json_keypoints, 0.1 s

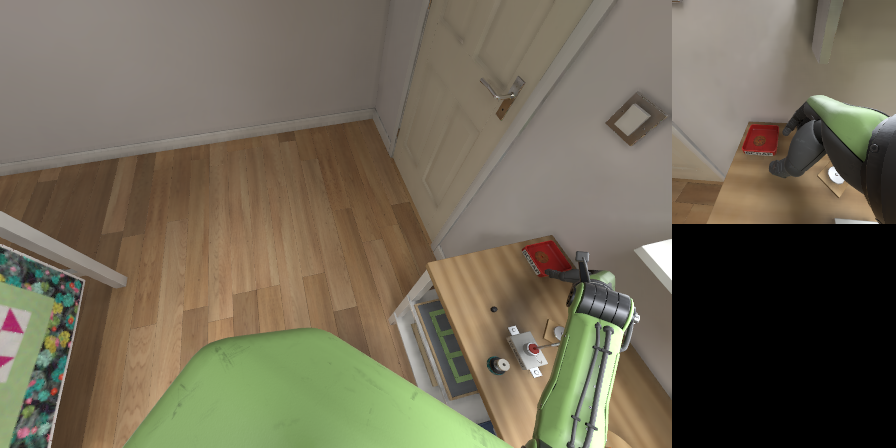R 595 -324 157, 47 28 -84, 52 -85 0, 31, tips 15 15 125, 15 79 126, 6 44 74, -10 40 66. Base. Camera 109 34 789, 44 26 -86, 51 -86 0
{"arm": {"points": [539.1, -357.8, 258.0, 582.0, -302.2, 157.4, 608.3, -345.6, 157.5], "thumb": [15.2, 15.3, 124.7], "index": [15.1, 78.5, 125.6], "middle": [6.3, 43.6, 74.3], "ring": [-9.9, 40.3, 66.2]}, "base": [0.0, 0.0, 0.000]}

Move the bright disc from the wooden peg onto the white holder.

{"arm": {"points": [509.2, -387.9, 231.5, 555.2, -334.8, 131.0, 579.0, -379.5, 131.1], "thumb": [15.3, 15.1, 124.7], "index": [15.1, 78.7, 125.6], "middle": [6.3, 43.6, 73.6], "ring": [-9.9, 40.3, 65.9]}, "base": [0.1, 0.0, 0.000]}
